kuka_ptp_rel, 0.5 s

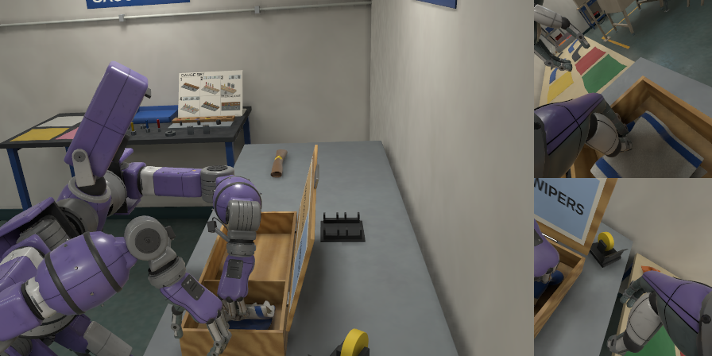R joints 147 82 -95 114 -95 88 -140, 453 -366 1032, -20 3 -98, 97 -16 -20, 59, tips 15 10 124, 21 84 125, 4 84 126, -13 84 122. L joints 120 -1 -83 71 99 -74 -28, 480 -165 942, 3 20 -98, 16 97 21, 0, tips 16 -38 125, 21 -53 126, 5 -50 126, -12 -47 122. Torso joints 362. Base. Camera 703 -1072 1628, -13 92 -37, 99 12 -6

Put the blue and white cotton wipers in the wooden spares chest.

R: GRIP(59.5)
L: PTP_REL {A1 -0.80, A2 1.65, A3 0.62, A4 1.83, A5 -0.14, A6 1.33, A7 0.36}
L: GRIP(54.5)
L: SET_thumb({thumb_x -3.8, thumb_y 61.7, thumb_z 14.6})
L: SET_index({index_x 1.7, index_y -51.0, index_z 8.3})
L: SET_middle({middle_x -0.3, middle_y -38.0, middle_z 3.9})
L: SET_ring({ring_x -1.8, ring_y -38.3, ring_z 1.0})
